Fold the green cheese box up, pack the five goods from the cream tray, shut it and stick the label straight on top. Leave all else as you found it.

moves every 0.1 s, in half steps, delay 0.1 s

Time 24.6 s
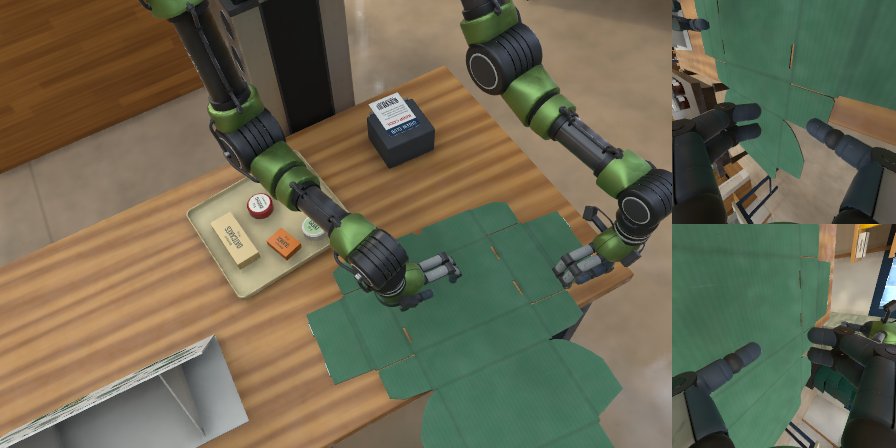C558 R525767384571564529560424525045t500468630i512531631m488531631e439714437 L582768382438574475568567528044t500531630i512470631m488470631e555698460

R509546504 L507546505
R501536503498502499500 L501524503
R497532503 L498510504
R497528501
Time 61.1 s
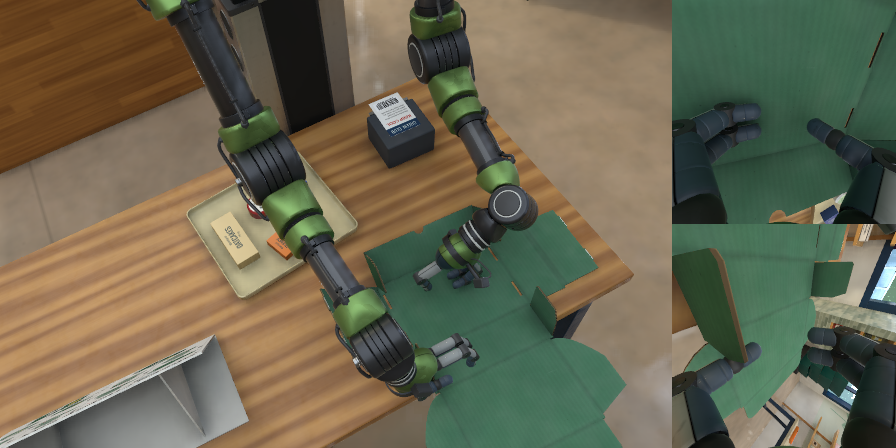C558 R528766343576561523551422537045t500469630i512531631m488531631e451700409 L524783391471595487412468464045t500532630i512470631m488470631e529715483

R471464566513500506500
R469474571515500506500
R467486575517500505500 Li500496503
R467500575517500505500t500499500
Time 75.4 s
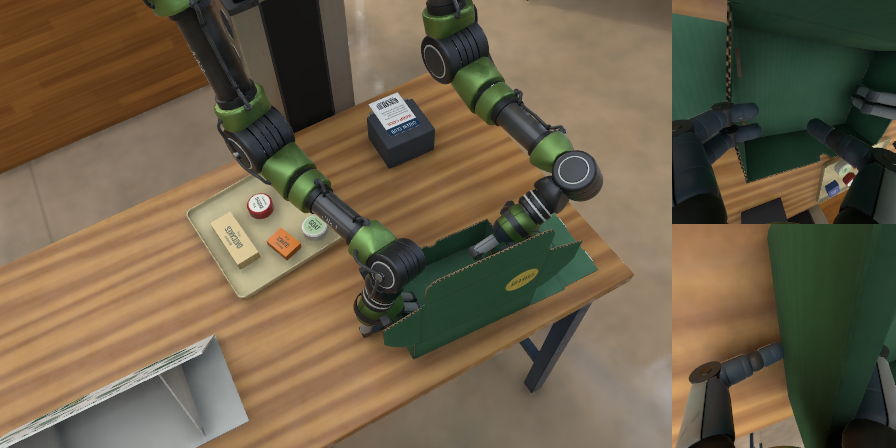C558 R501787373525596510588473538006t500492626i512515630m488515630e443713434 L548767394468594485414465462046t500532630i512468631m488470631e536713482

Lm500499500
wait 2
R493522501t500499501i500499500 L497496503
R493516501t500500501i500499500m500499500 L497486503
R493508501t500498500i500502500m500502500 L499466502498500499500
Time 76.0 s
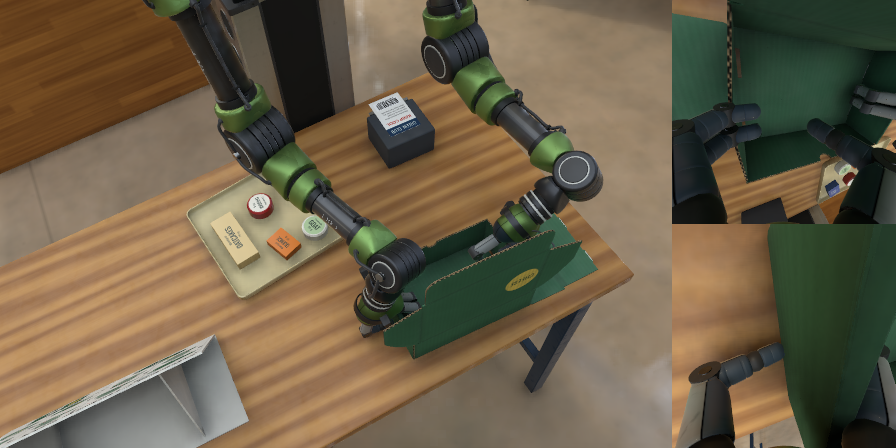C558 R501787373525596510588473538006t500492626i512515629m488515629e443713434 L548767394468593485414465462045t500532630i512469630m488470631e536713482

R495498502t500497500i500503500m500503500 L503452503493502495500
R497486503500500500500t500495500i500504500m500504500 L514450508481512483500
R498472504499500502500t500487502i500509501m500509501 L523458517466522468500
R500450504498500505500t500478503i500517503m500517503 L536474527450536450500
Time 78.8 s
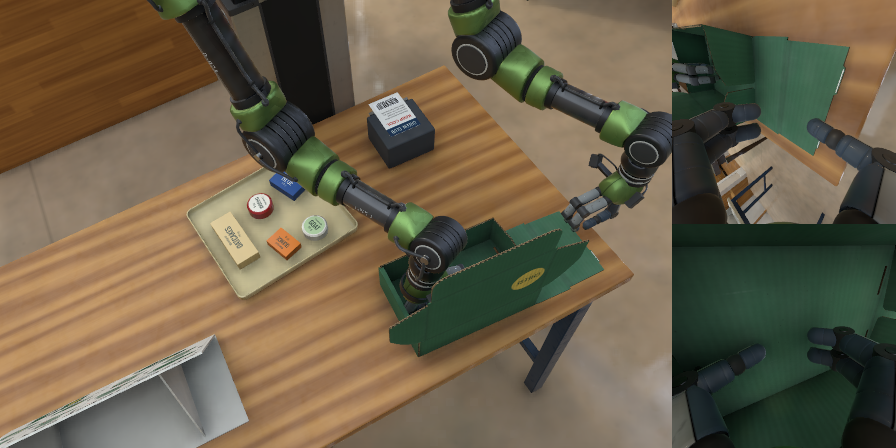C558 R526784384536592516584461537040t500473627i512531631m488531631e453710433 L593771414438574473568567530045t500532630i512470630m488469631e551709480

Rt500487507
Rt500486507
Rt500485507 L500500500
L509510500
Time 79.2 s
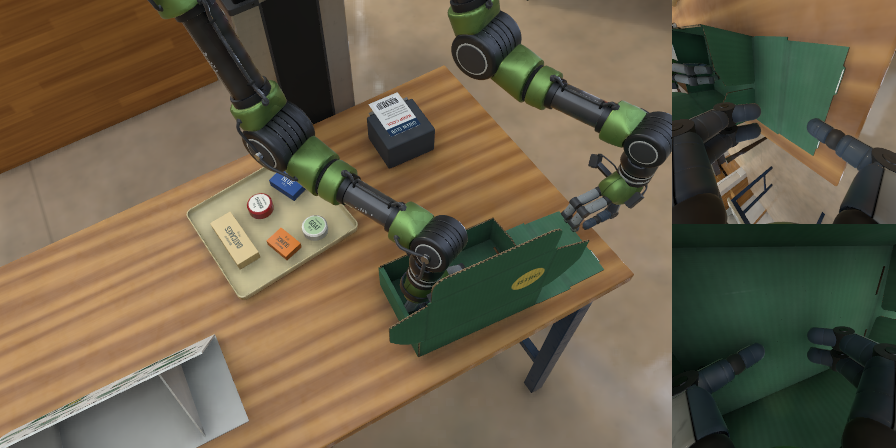C558 R526783384536592515584461537041t500472628i512531631m488531631e453710433 L593771414438574473568567530045t500532630i512470630m488469631e550709480

Rt500484506 L518520499500502500500
Rt500483506 L520532498
L514538497
Rt500482506 L504542500
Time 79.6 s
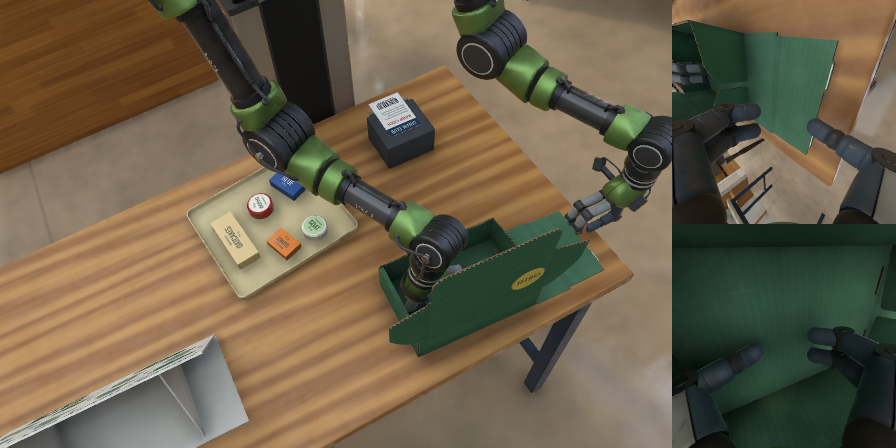C558 R526783384536592515584461537042t500471628i512531631m488531631e453710433 L595775414438574474568568529045t500532630i512470630m488469631e553708479

L496540498
Rt500481506 L489532495
L484520493
L482508492
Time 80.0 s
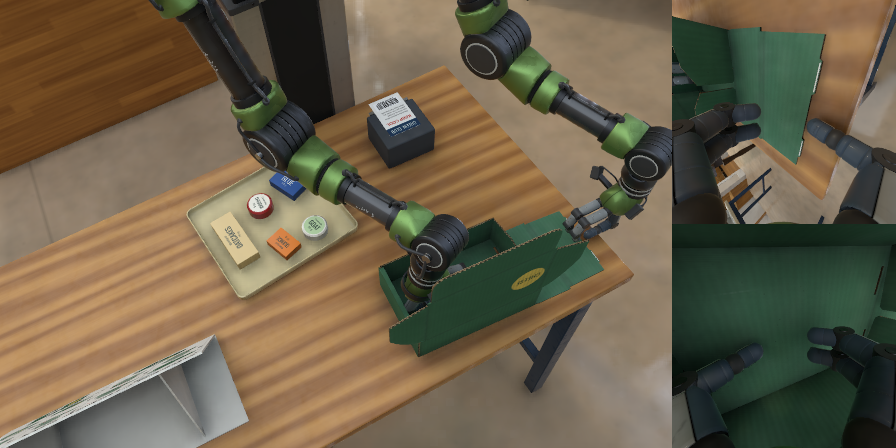C558 R526783384536592515584461537043t500471629i512531631m488531631e453710433 L595781413438574473568567529045t500531629i512470630m488469631e554707478

Rt500481506 L481506494
L485504495
Rt500481506 L488502497
L492498499t500502502
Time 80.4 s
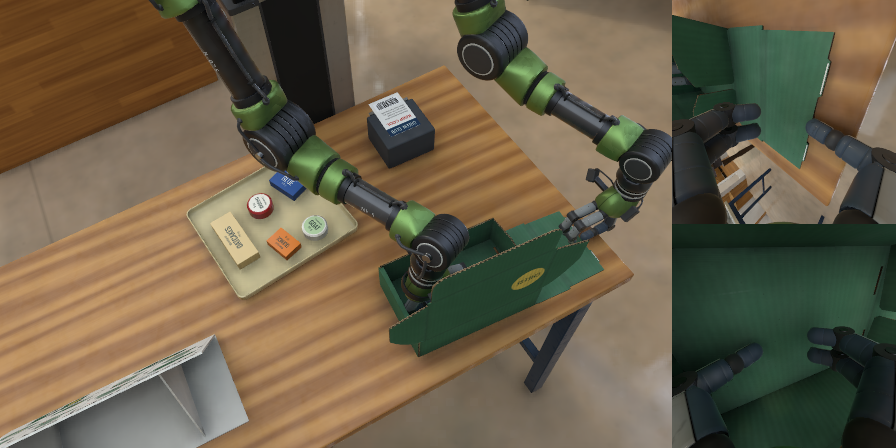C558 R526783384536592515584461537043t500470629i512531631m488531631e453710433 L593781413439574474569567529044t500530628i512470630m488469631e553707478

Rt500481506 L492492499t500502502
L492482499
Rt500480506 L491470496
L487458494
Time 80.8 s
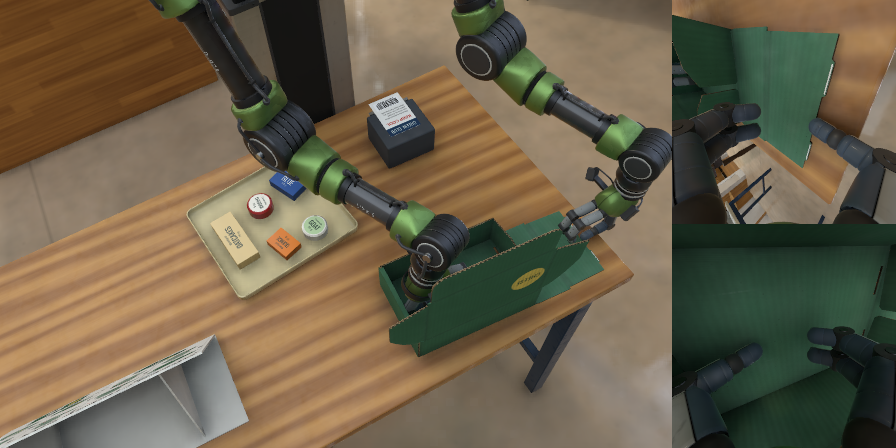C558 R526783384536592515585461537044t500470629i512531631m488531631e453710433 L593780413439574474569567529048t500534630i512470630m488469631e552708478

L482450492t500497500
L473446488t500496499
L461446485t500495499
L450450480t500494499
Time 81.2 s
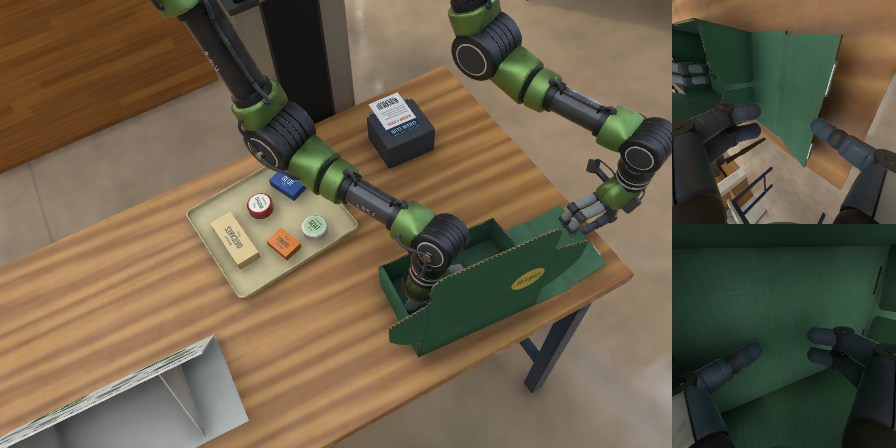C558 R526783384536592515585461537044t500469629i512531631m488531631e453710433 L591771412439575473569566529049t500536631i512470630m488469631e550709479

L450456480t500494499
Rt500480505 L477468492t500494499
L516482507t500496500
L554514521t500499500
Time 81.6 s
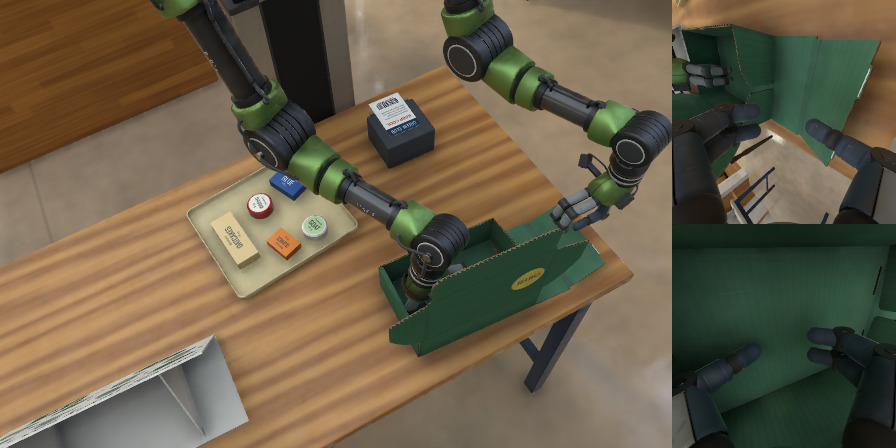C558 R526783384536592515584461537044t500469629i512531631m488531631e453710433 L586765410439575474569566529043t500529629i512470630m488469631e547710480

L567540527t500502500
L549544522
hold
hold
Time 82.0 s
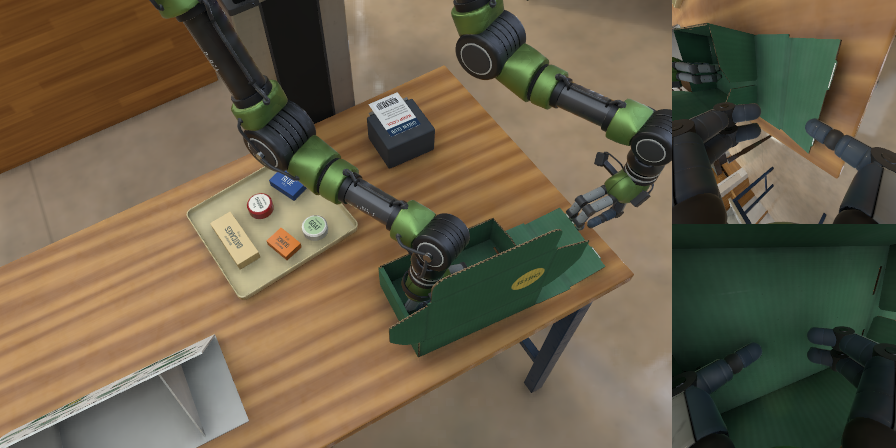C558 R527783384536592515585461537044t500469629i512531631m488531631e453710433 L595770414438574473568568529044t500530629i512470630m488469631e552708479

Rt500480505
L498500499
hold
L503518499
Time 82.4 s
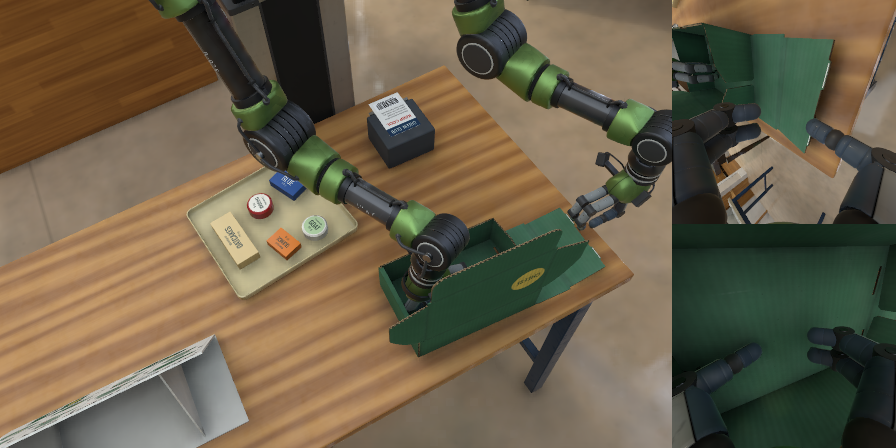C558 R527782384536592515584461537044t500469629i512531631m488531631e453710433 L595770414438574473568567529044t500531629i512470630m488469631e553708479

L506546501
L504562500
Rt500479505 L496556498501500498500
L484536493
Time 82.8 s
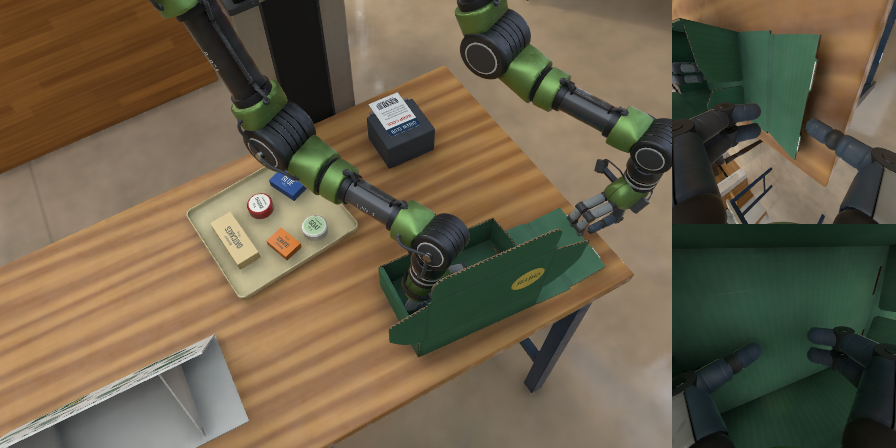C558 R527782384536592515585461537044t500469629i512531631m488531631e453710433 L596777414438574474568568529044t500531629i512470630m488469631e554707478

L471518487
L456506481
L441500474
L426498470t500501501
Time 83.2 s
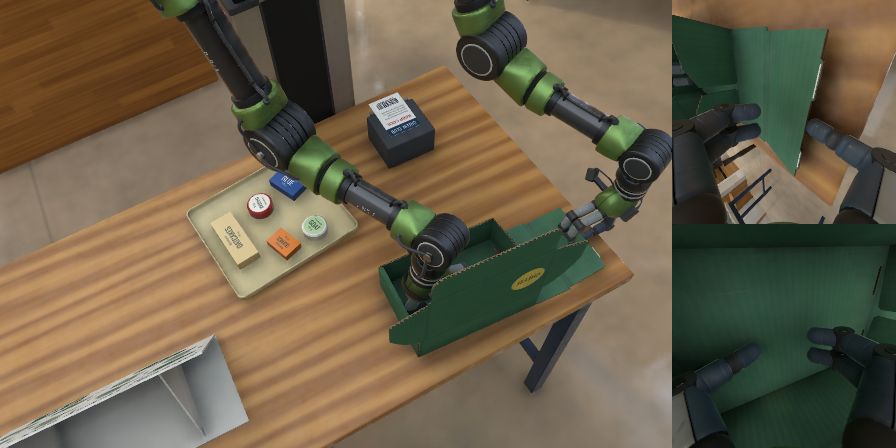C558 R527782384536592515585461537045t500469629i512531631m488531631e453710433 L592780412438574474568567529044t500531629i512470630m488469631e552708478

L417498466
L420496467
L437494475
L460484482
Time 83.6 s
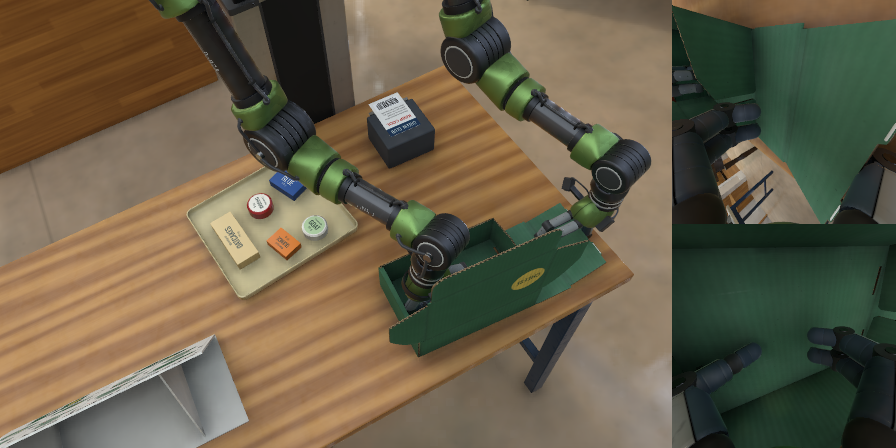C558 R527782384536592515585461537045t500469629i512531631m488531631e453710433 L579780407439575474569566529047t500533630i512470630m488469631e545710479

L474472489t500497499
Rt500480505 L480452491
L476434490t500496499
L463418484
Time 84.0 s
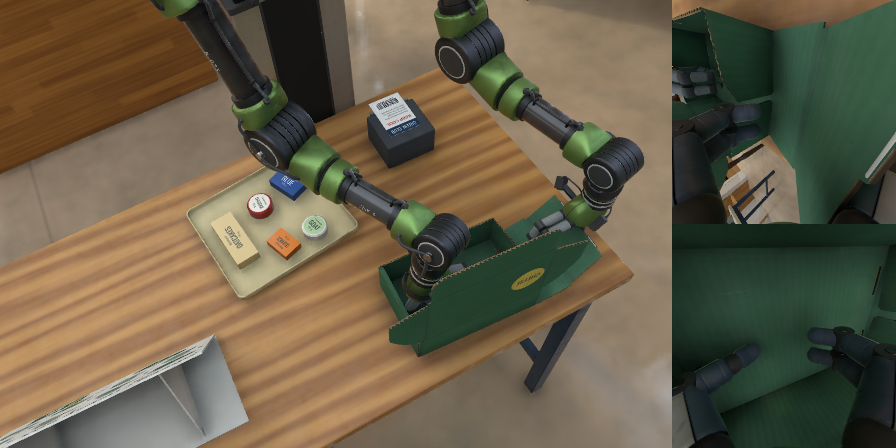C558 R527782384536592515585461537045t500468629i512531631m488531631e453710433 L575775405439575474569566529047t500533630i512470630m488469631e543711480

L445410476
L423412466t500497499
L400424459
L411436463498502504500
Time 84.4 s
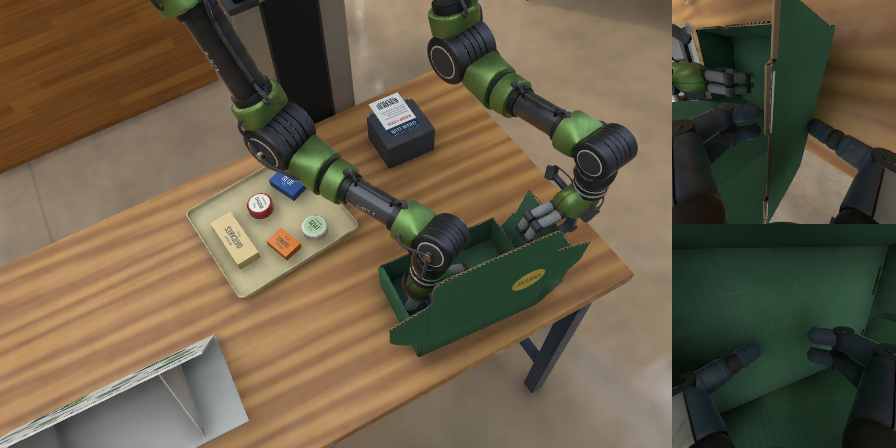C558 R527782384536592515585461537045t500468629i512531631m488531631e453710433 L566760401439575474569566529045t500531629i512470630m488469631e539712481

Rt500481505 L453444482497502507500
L515446506494502515500
L569442528492500523500t500499500
L606450542491500526500
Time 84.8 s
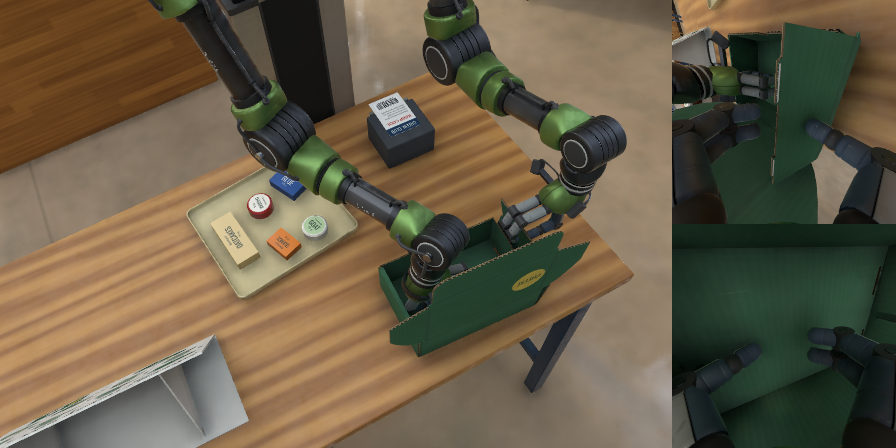C558 R527782384536592515584461537045t500469629i512531631m488531631e453710433 L560751399436571472566570527044t500530629i512470630m488469631e537713480

L626468551491500525500
L634504554492500518500t500500501
L638544558t500501500
L625584553499500502500t500502500
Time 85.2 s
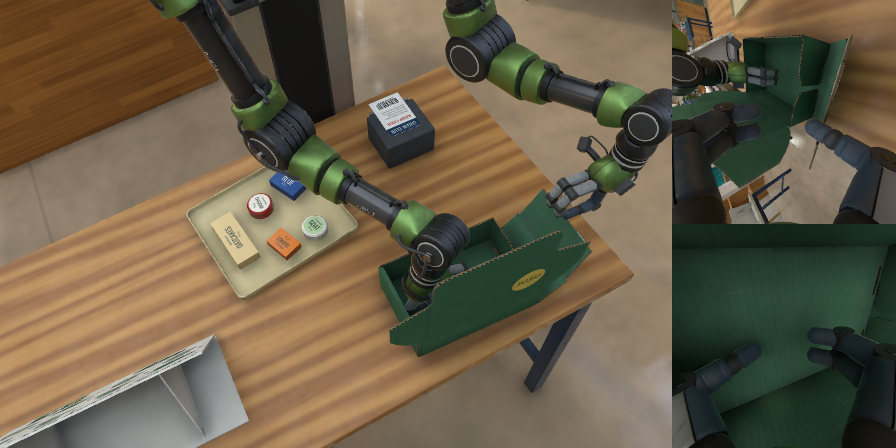C558 R527782384536592515585461537045t500469629i512531631m488531631e453710433 L580747407427561469556580524043t500530629i512470630m488469631e548710479

L600618541
L559632526502500495500
L516628507
L470596489502500496500
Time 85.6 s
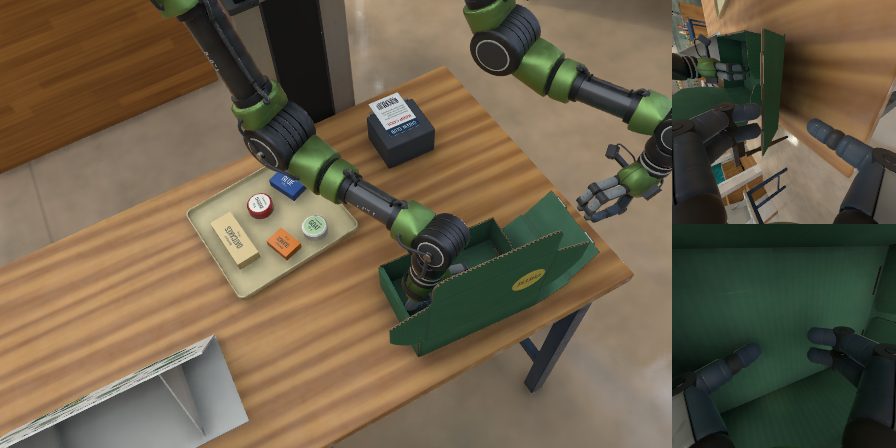C558 R527782384536592515585461537045t500469629i512531631m488531631e453710433 L596765414426560469555580523045t500532629i512470630m488469631e558705478

L425552467499500502500
L398510458498500504500
L391478455498500505500
L395464456
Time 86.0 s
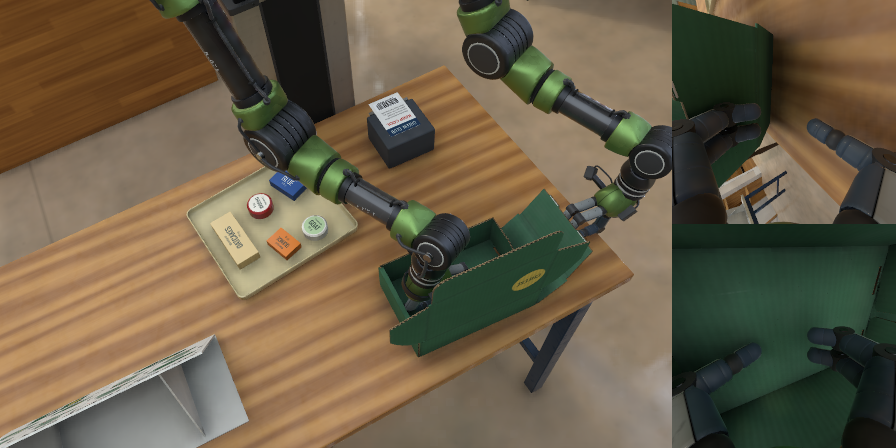C558 R527782384536592515585461537045t500469629i512531631m488531631e453710433 L585773409425559469554581523045t500532629i512470630m488469631e555706477

L398462458498500504500m500500499
L402468459
L406474461
L419480467502500495500
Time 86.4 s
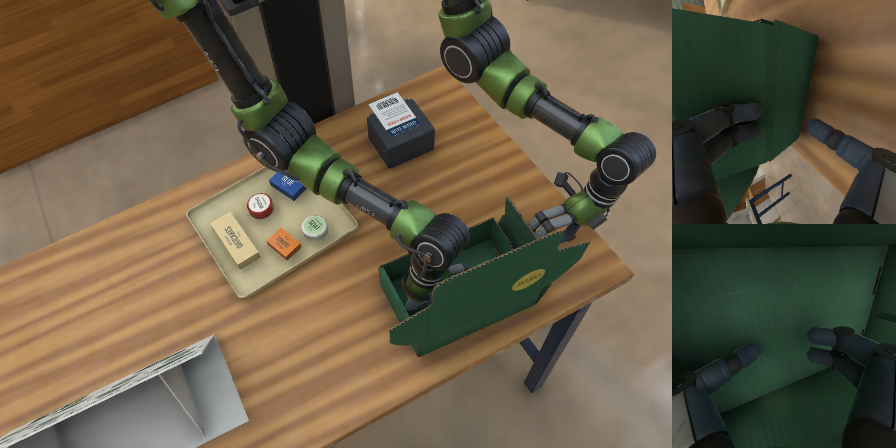C558 R527782384536592515585461537045t500469629i512531631m488531631e453710433 L569767402425558468553582522045t500532629i512470630m488470630e545711479

L433486473506500485500
L454492480510500472500
L471498487516500459500i500498501m500499501
L480508491522500451500i500497502m500499502
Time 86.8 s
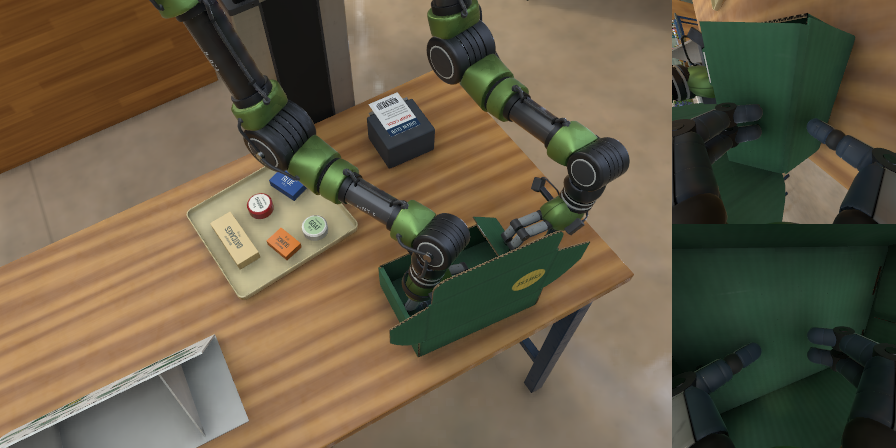C558 R527782384536592515585461537045t500469629i512531631m488531631e453710433 L559765398431566471561575525044t500532629i512471629m488470629e539712481

L484518493523500447500
L487528494521500452500i500497502m500498502
L492536494517500462500
L497540497513500471500
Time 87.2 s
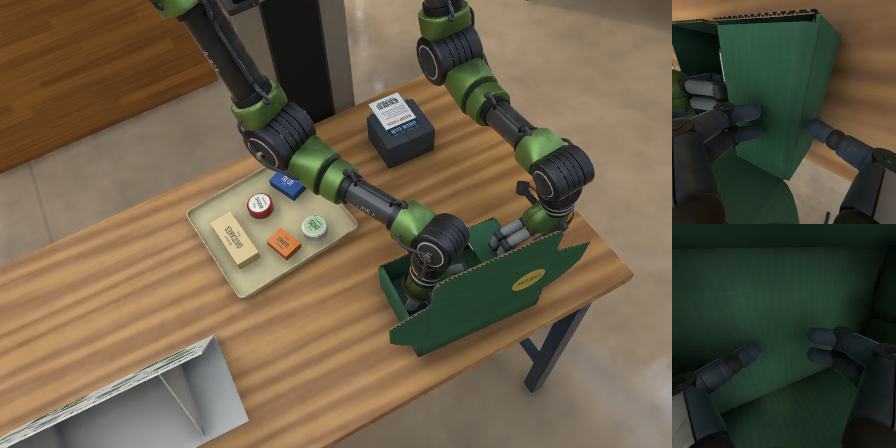C558 R527782384536592515584461537045t500469629i512531631m488531631e453710433 L557768398452585480579552533045t500532629i512469631m488470630e533713481

Rt500481506 L501544498511500474500
L502536501509500480500
L502524501
hold
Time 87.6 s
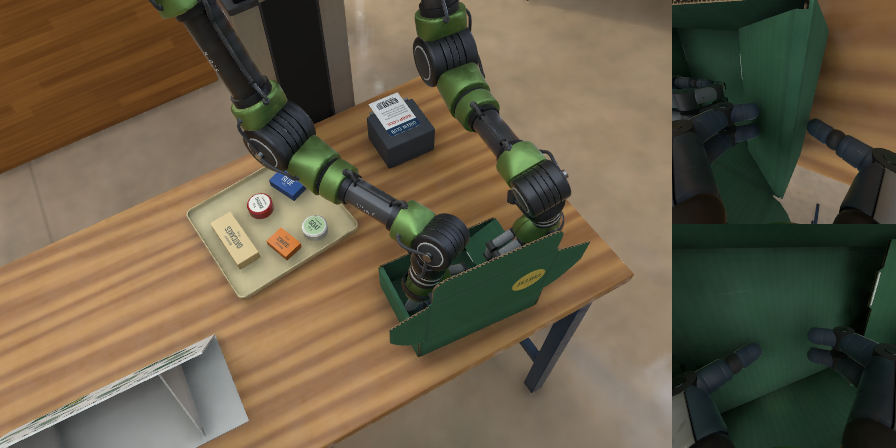C558 R526782384536592515584461537044t500469629i512531631m488531631e453710433 L557774398464592485585539536047t500532629i512468631m488468631e531713480

Li500501500m500501500
L500502500501500498500
Rt500480505 L498502499
Li500502499m500502499
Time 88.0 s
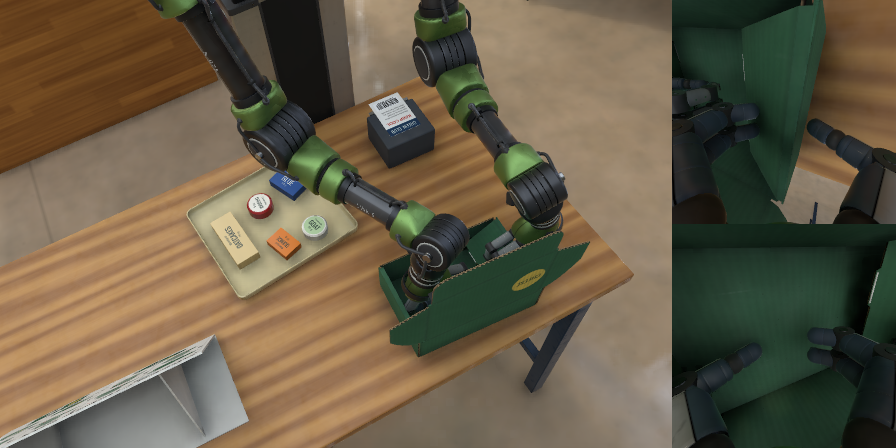C558 R526783384536592515584461537044t500469629i512531631m488531631e453710433 L558775398465593485585538536047t500532629i512468631m488468631e531713480

L498504499t500496500i500499500m500499500
L498516499502500495500t500495500i500499500m500499500
L500530500505500489500
L503534499506500485500t500495500
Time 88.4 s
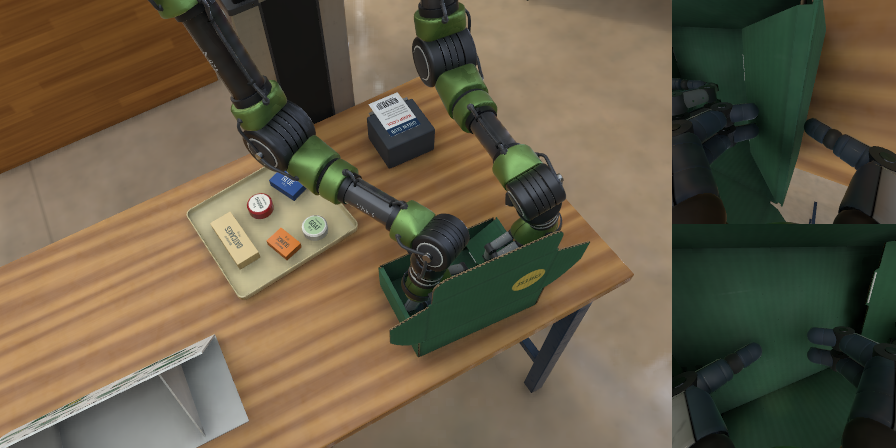C558 R526783384536592515584461537044t500469629i512531631m488531631e453710433 L557776398467593486586536536044t500528629i512467631m488467631e531713480

L504530500507500484500t500495500
L508522501508500482500
Rt500479505 L508518501508500482500t500496500
L507512503505500483500t500496500
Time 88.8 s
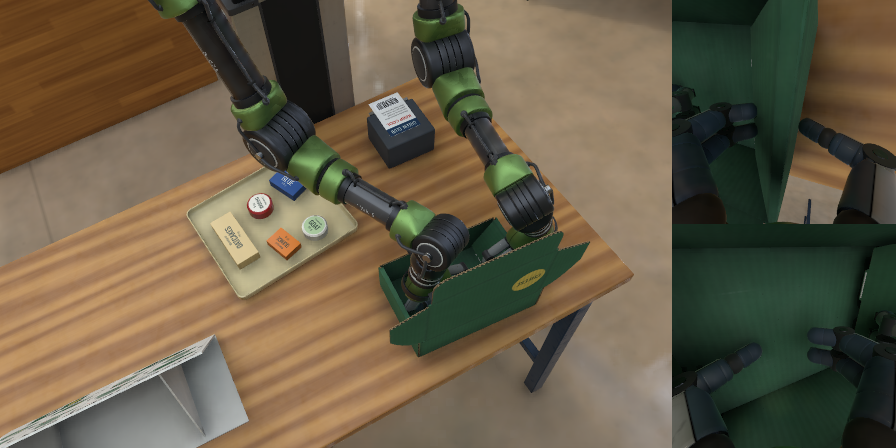C558 R526783384536592515584461537044t500469629i512531631m488531631e453710433 L559781398475596490589527537039t500523629i512467631m488467631e530713478

L507508503504500486500t500496500
L509506504505500489500t500496500
L509504504t500496500
L508502501502500495500t500496500
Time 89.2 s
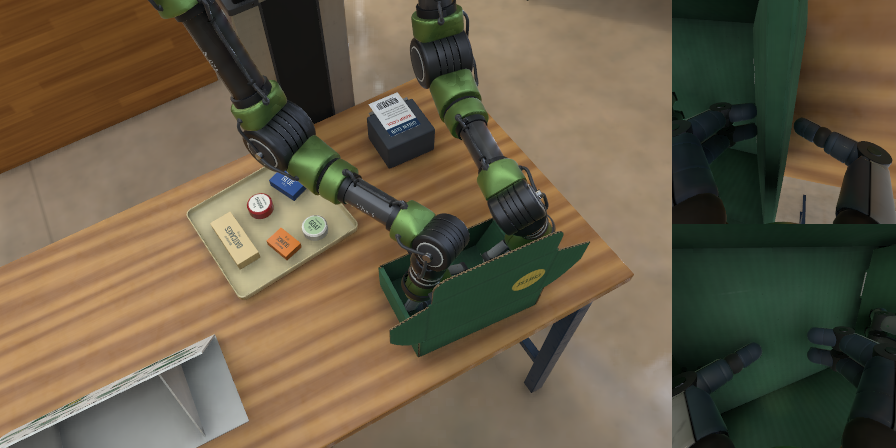C558 R526782384536592515584461537044t500469629i512531631m488531631e453710433 L560782399483598492591519538034t500518629i512466631m488467631e529713478

L505502502t500496500
L505502502t500496500
L505502502t500496500
Rt500479505 L506500501t500496500
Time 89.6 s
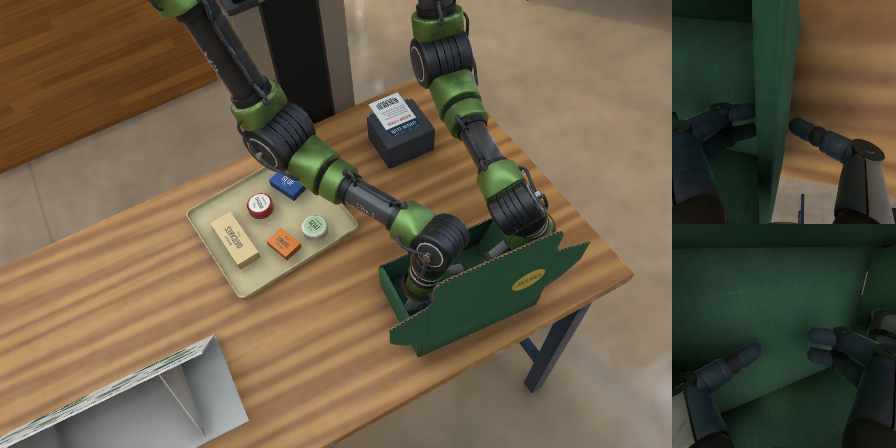C558 R526782384536592515584461537044t500469629i512531631m488531631e453710433 L561782399484599493591517538030t500513629i512466631m488466631e529713478

L506500501t500496500
Lt500496500
Lt500496501
L500500500t500499499i500504499m500504499
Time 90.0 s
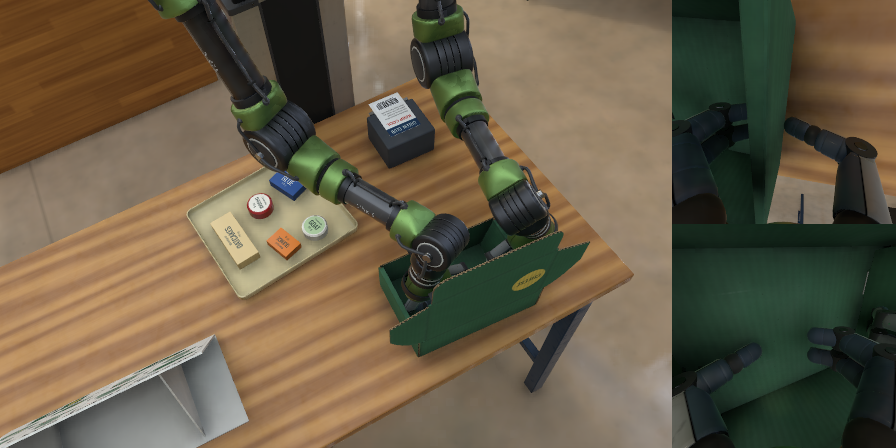C558 R526782384536592515584461537044t500469629i512531631m488531631e453710433 L562782400484599493591517538025t500508629i512466632m488466632e530713478

Lt500495495i500509498m500509498
Rt500478505 Lt500491491i500513496m500513496
Lt500490492i500513496m500513496
Lt500491494i500512495m500512495
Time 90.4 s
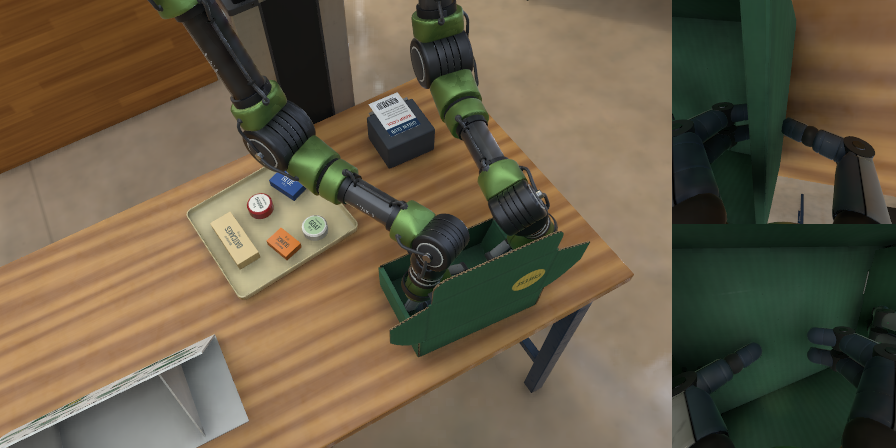C558 R526782384536592515584461537044t500469629i512531631m488531631e453710433 L562782400484599493591517538020t500505626i512468631m488468631e529713478

hold
Lt500492495
hold
L503500499m500511496
hold
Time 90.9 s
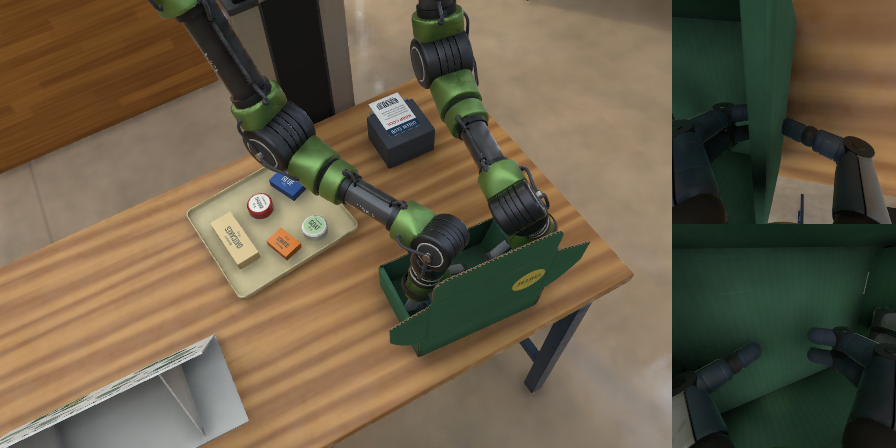C558 R526782384536592515584461537044t500469629i512531631m488531631e453710433 L562782400484599493591517538019t500505626i512469630m488469631e529713478

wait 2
L503496499
L503492499
hold
L501494498
Rt500477505 Lt500491495i500512496m500512496
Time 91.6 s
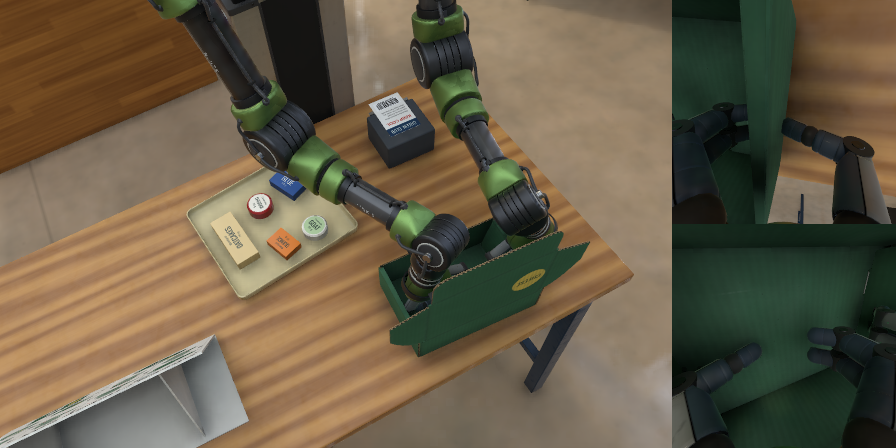C558 R526782384536592515584461537044t500469629i512531631m488531631e453710433 L562782400484599493591517538019t500505626i512469631m488469631e529713478

hold
hold
hold
Lt500490494i500512496m500512496
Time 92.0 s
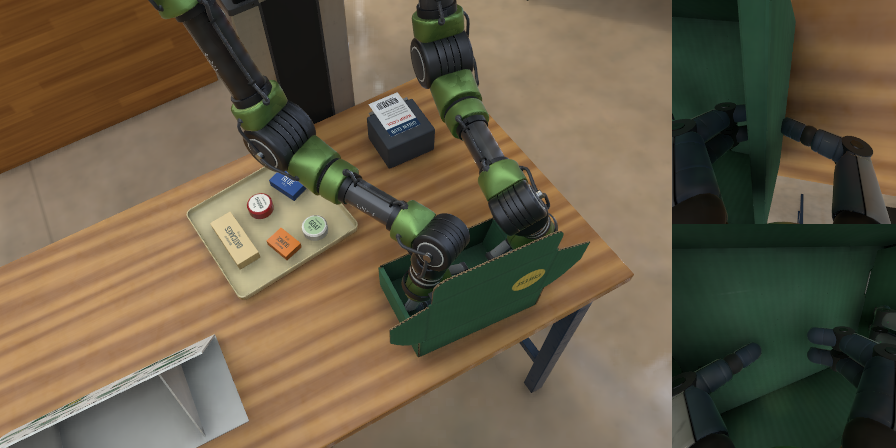C558 R527782384536592515584461537045t500469629i512531631m488531631e453710433 L562782400485599493591517538016t500504627i512471631m488471631e529713478

hold
hold
Lt500489493i500510496m500510496
L498496499
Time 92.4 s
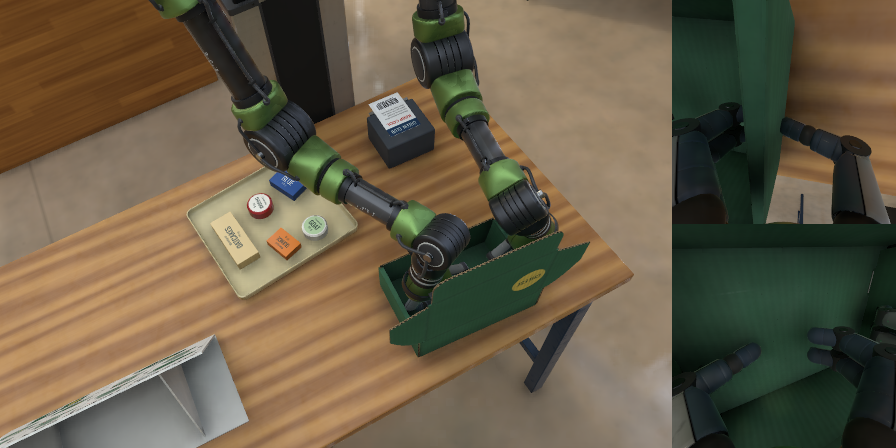C558 R527782384536592515585461537045t500468629i512531631m488531631e453710433 L562782400485599493591517538012t500503627i512474630m488474630e530713478

Rt500478505
hold
Rt500479505 L498500499t500489493i500509496m500509496
L496504498
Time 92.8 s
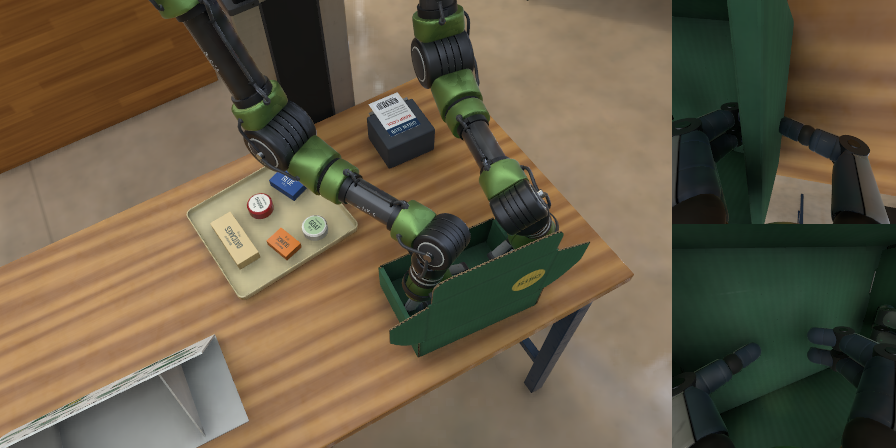C558 R527782384536592515585461537045t500468629i512531631m488531631e453710433 L562782400484599493591517538010t500502627i512475630m488475630e530713478

L496504498
L496506498
hold
hold
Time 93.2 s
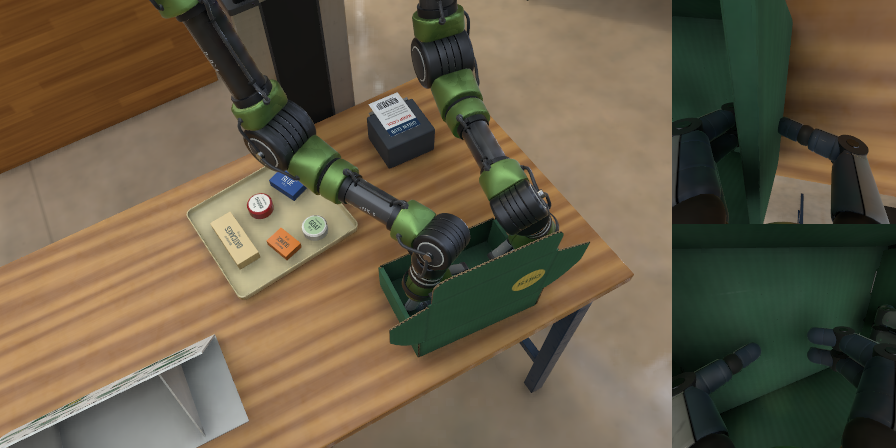C558 R527782384536592515585461537045t500468629i512531631m488531631e453710433 L563782400484599493591517538008t500501627i512476629m488476630e530713478

hold
L495506498501500503500
L496510498497500512500t500494497i500506499m500506499
Rt500480505 L496518498494500519500t500496498i500504499m500504499
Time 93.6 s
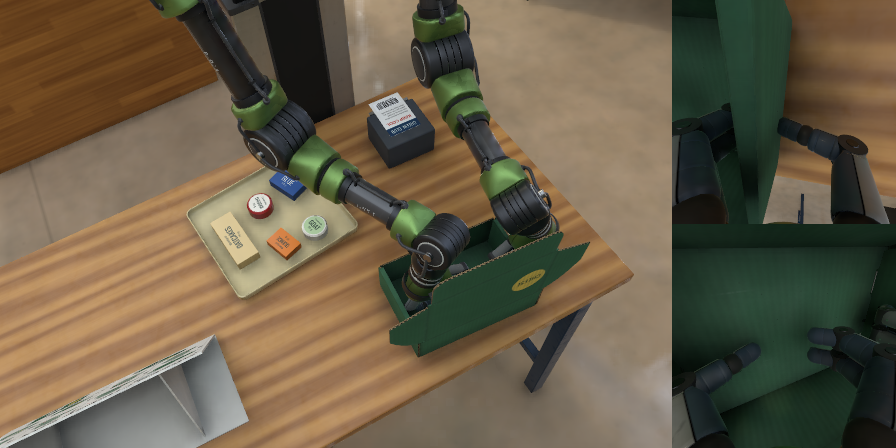C558 R527782384536592515584461537045t500468629i512531631m488531631e453710432 L563783400484598493591518538008t500501626i512476629m488476629e530713478

L498524499492500518500t500497500i500502500m500502500
L498530499t500499501i500502500m500502500
L498534499t500500502i500502500m500502500
L496532500t500500502i500502500
